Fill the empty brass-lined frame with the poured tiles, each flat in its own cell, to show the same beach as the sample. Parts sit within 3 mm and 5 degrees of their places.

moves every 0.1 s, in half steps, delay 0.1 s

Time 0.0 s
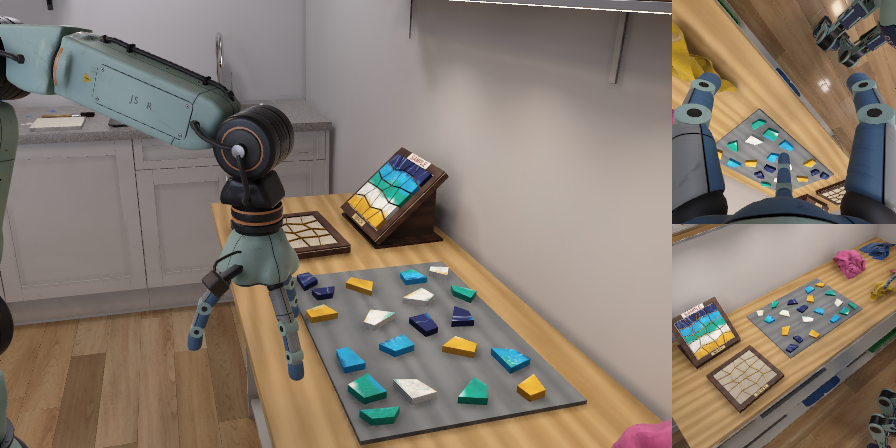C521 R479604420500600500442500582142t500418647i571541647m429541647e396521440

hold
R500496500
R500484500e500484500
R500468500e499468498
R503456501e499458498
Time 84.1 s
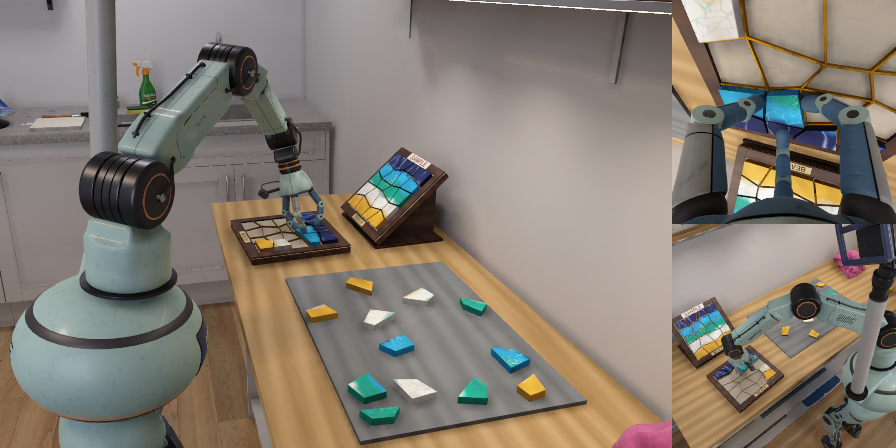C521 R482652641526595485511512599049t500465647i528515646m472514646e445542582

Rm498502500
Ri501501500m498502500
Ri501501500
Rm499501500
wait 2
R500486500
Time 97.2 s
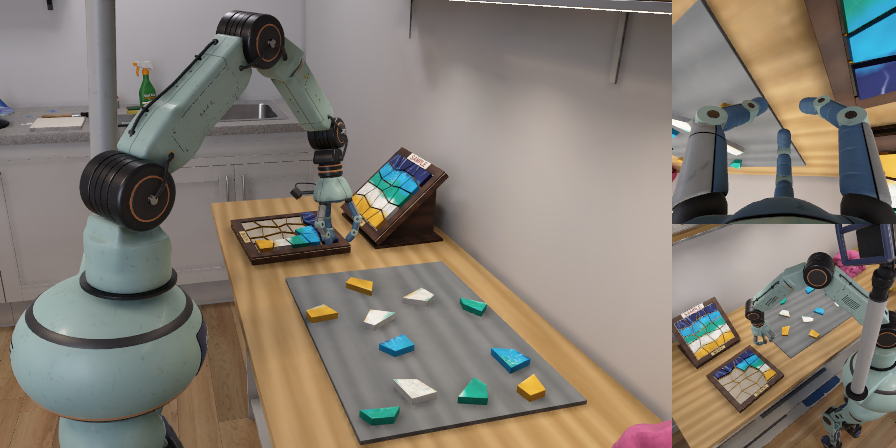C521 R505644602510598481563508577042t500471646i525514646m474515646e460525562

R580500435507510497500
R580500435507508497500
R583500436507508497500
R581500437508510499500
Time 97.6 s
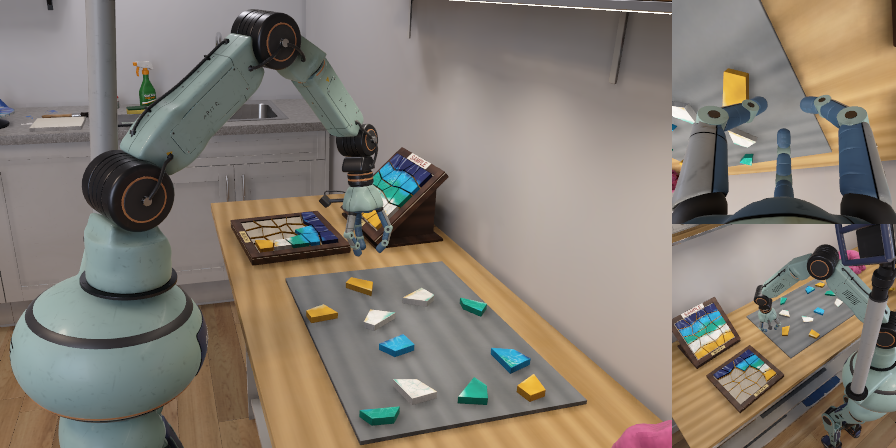C521 R523644587511598486568503573044t500470647i526515647m474515647e468524552

R581500437506510499500
R580500435505510498500
R582500434507510497500
R583500436507508497500
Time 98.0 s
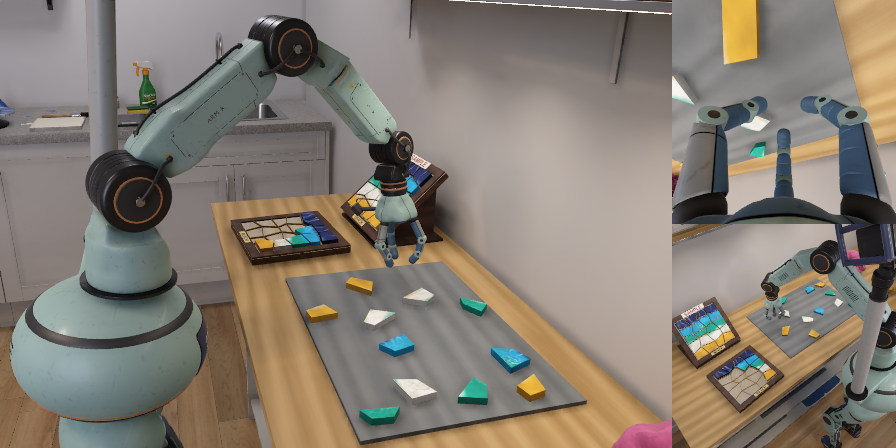C521 R540644573511599491574498568044t500470647i526515647m474515647e476526544

R583500436507508497500
R581500437508510499500
R579506436508510499500
R579512436507508497500
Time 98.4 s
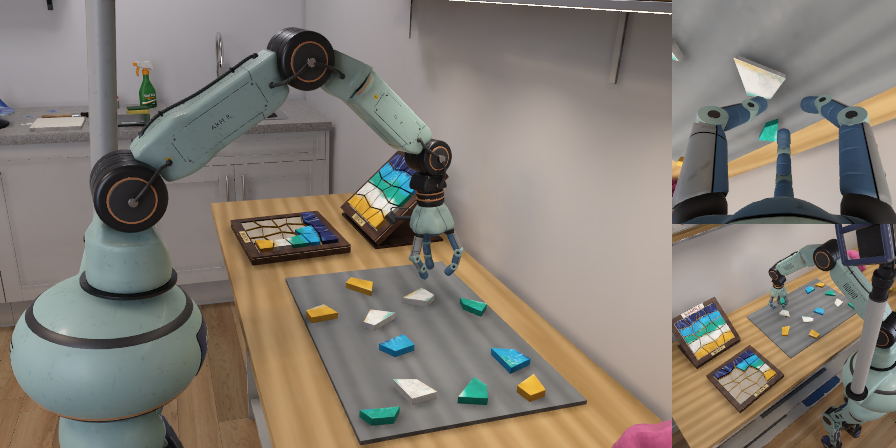C521 R558645559511599496578494562044t500470647i526515647m474515647e485530535

R571520444505508498500
R560524453505508498500
R543522465504506498500
R529516478
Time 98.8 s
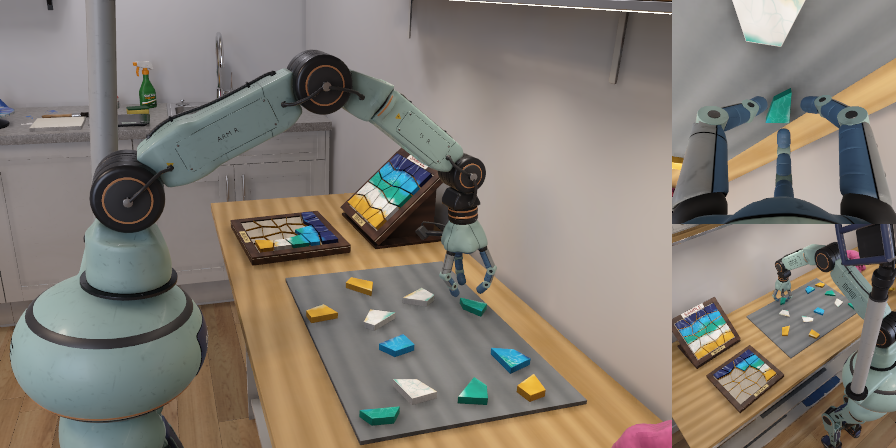C521 R572649547512599500582490557044t500470647i526515647m474515647e493539528

R517510488502502499500
R506506495
hold
R500500500
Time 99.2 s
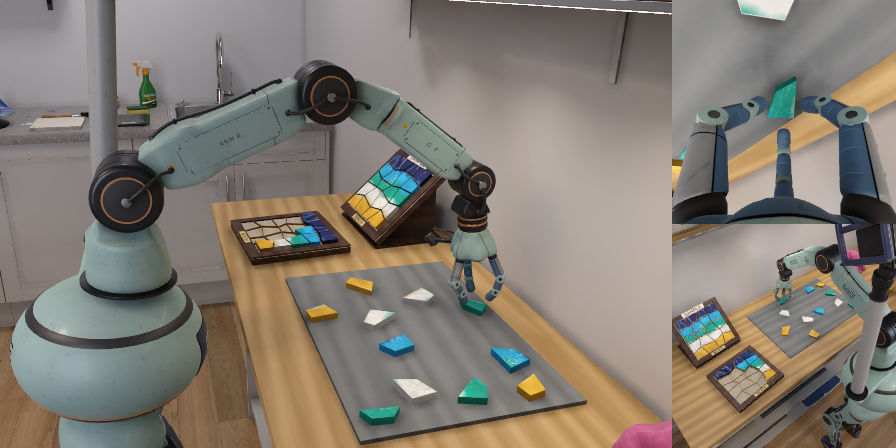C521 R576651545512599501582490556044t500470647i526515647m474515647e496544526

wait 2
R502510499499508498500
R503518497499516498500
R504524498
R504524498500504500500t500506500i496498500m505497500
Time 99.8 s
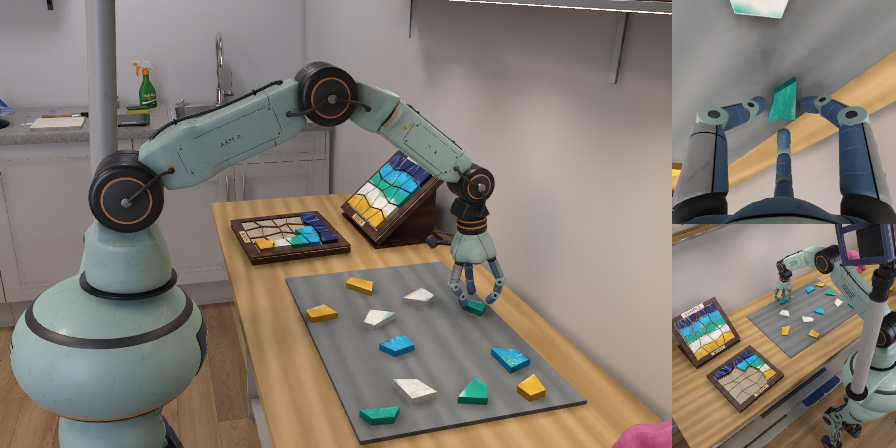C521 R576653544513599500585489551044t500470647i526515647m474515647e496545526

R502518499
R500510500t500506500i496497500m505497500
Rt500506500i496497500m501500500
Rt500501500i499500500m502499500
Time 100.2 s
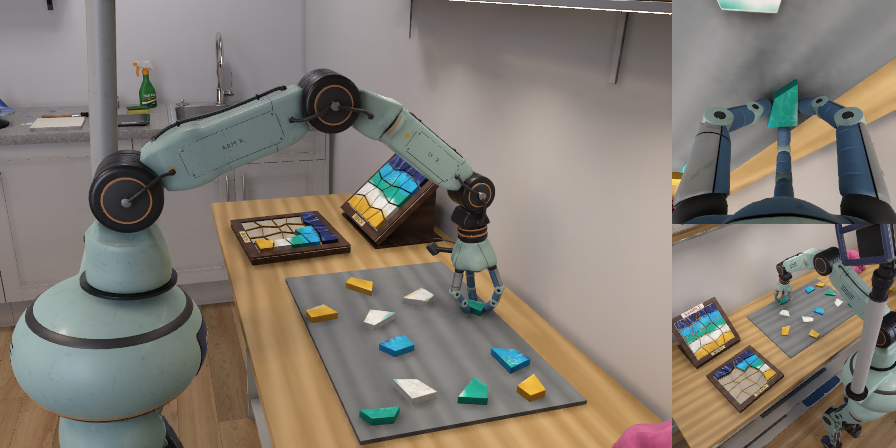C521 R576657544513599499586489549035t500475647i523513647m478513647e497547526

Rt500504498i495497498m506497497
Rt500507497i492495496m511494496
Rm510494496
R500498500m508495497
R500486500
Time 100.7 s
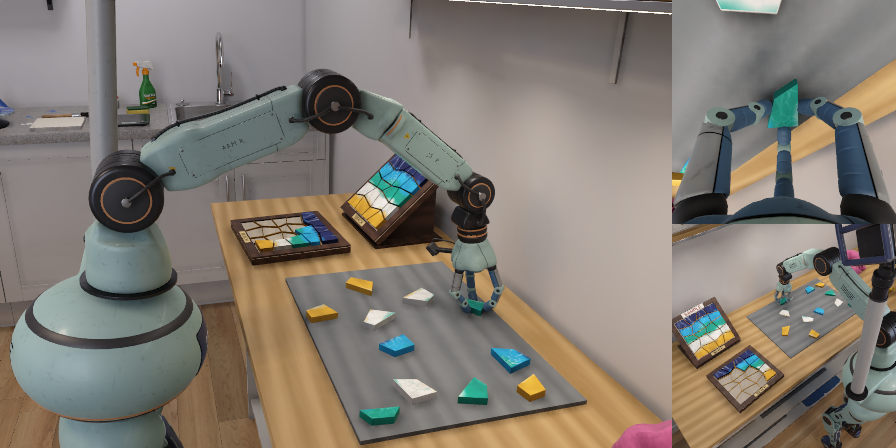C521 R576657544513599499586489549032t500477647i521513646m480512646e497547526

R499472503
R491466509500494500500
R479464521500488500500
R464466536498478501500
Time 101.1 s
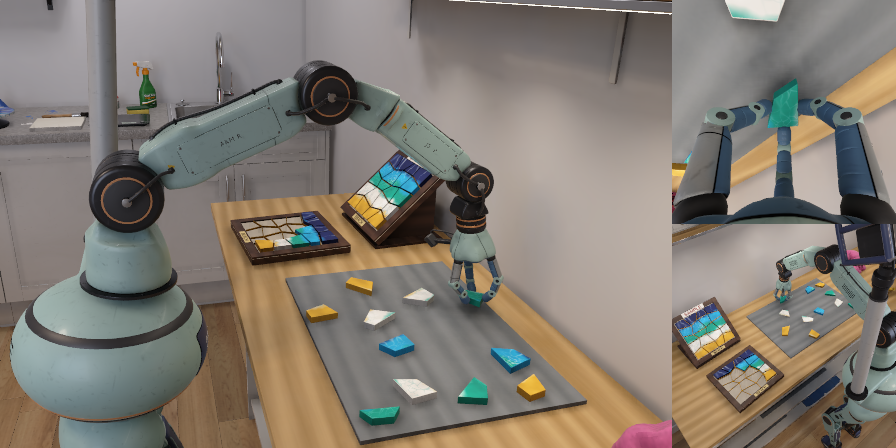C521 R575651546513599500585489552032t500477647i521513646m480512646e496544526

R450470554496468502500
R437476566495462502500
R429482572495458504500
R426490575495456504500
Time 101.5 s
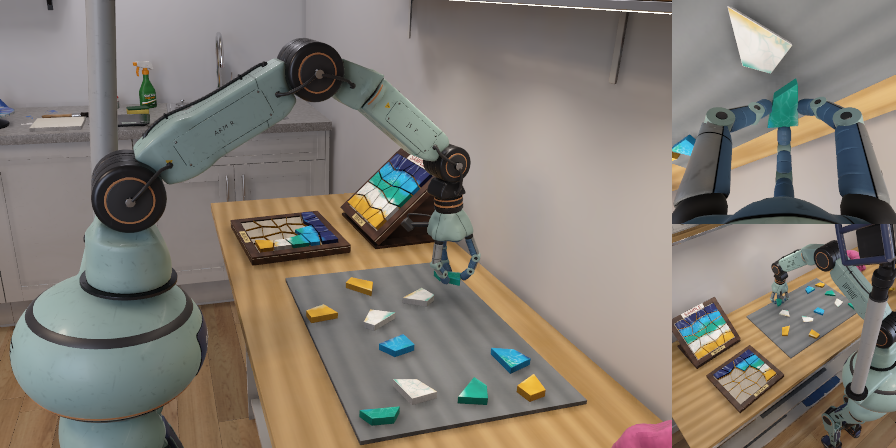C521 R563645558512599500569491572032t500477647i521513646m480512646e489535531

R426496575497456503500
R426500575497456503500
R426500575496454502500
R425500578496454502500
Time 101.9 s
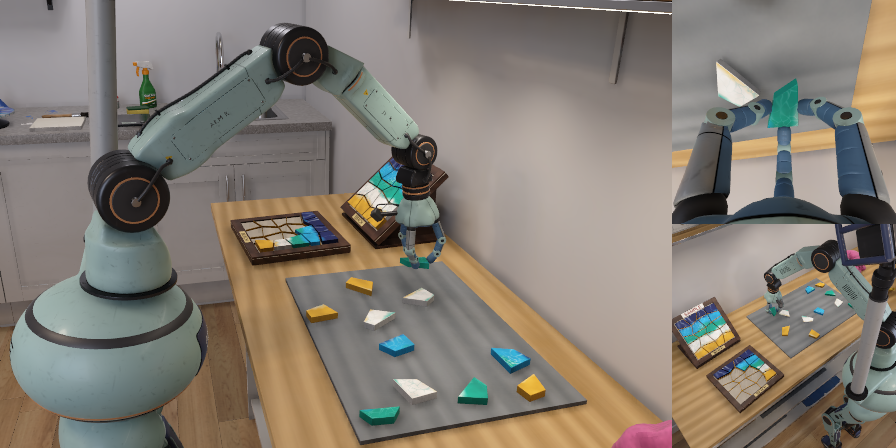C521 R547644575510599501541495591032t500477647i521513646m480512646e482529539

R425500576497456503500
R425500578497456503500t500507497m507494497
R426500575497456503500
R426500575497454503500
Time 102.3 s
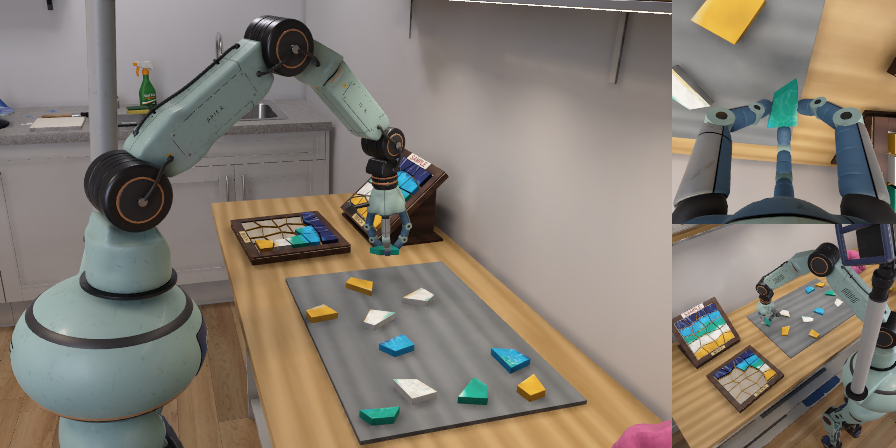C521 R531644592508600501509498600032t500477647i521513646m479512646e474526547

R426500575499456503500
R425500576499456503500
R425500576499454503500
R426500575499454503500
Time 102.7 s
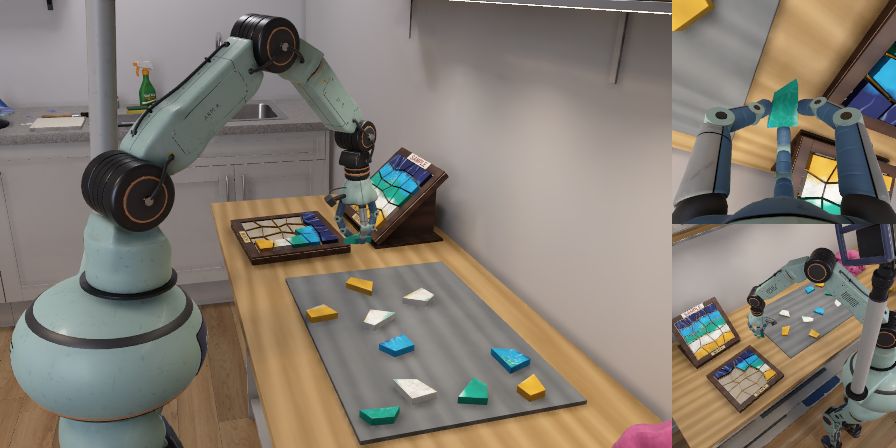C521 R515644609506600502474500597032t500477647i521513646m479512646e467526556

R427500577499456503500
R429500576499456503500i494495498
R426500575499456503500
R426500575501456502500
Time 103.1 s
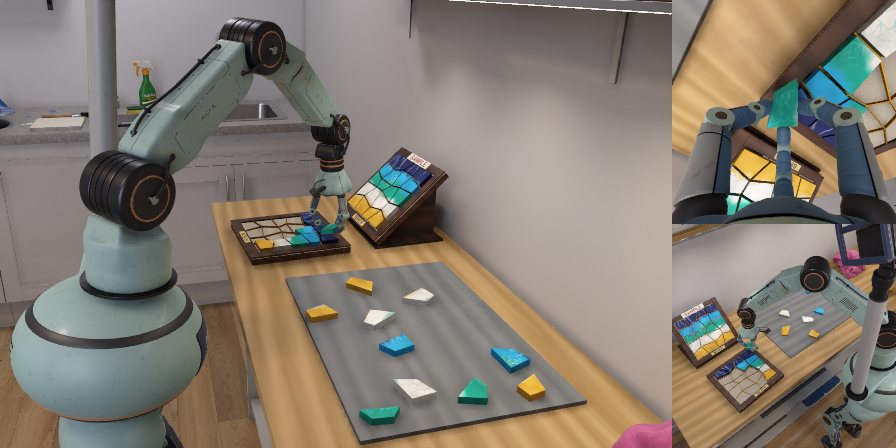C521 R499644626504600502443500582032t500477647i521513646m479512646e460528564

R426500575501456502500
R426500575501456502500
R426500575501456502500
R428500574501456502500
